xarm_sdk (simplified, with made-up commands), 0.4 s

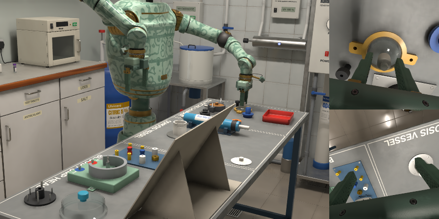R 308 -479 225, 0 0 -100, 0 100 0, 110. L 510 215 46, -1 0 -100, 5 -100 0, 42. Base. Camera 1318 -1931 601, -50 83 -26, 85 52 3
right.set_servo_cartesian([308.0, -479.2, 224.6, 180.0, 0.0, 179.9])
right.set_gripper_position(850)
left.set_servo_cartesian([509.7, 215.0, 46.1, 179.9, 0.7, 3.1])
left.set_gripper_position(324)
base.move(0.0, 0.0, 0.0)

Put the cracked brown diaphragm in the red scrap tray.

right.set_servo_cartesian([308.1, -479.3, 224.6, 180.0, 0.0, 179.9])
left.set_servo_cartesian([508.7, 214.5, 53.4, 180.2, 0.3, 3.1])
left.set_gripper_position(337)
